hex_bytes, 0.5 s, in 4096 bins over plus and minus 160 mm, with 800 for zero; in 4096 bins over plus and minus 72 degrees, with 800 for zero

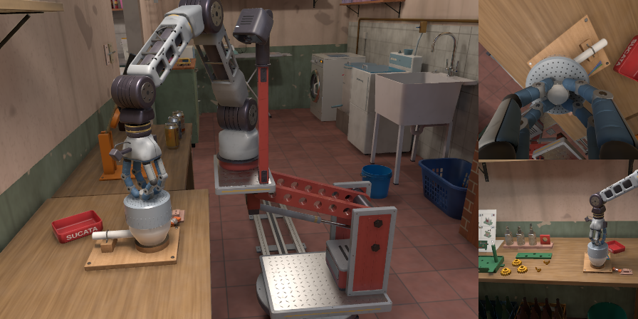R -247 410 888, 0 100 0, -87 0 49, 12, tips 20 -14 145, 18 14 145, -18 13 145, -18 -14 145. Camera 577, -1 35 94, 100 3 0

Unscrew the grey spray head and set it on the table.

80B7F67FB7FD8051BBFFF7F483F7DA8007A67BF8007B47C08008437CB
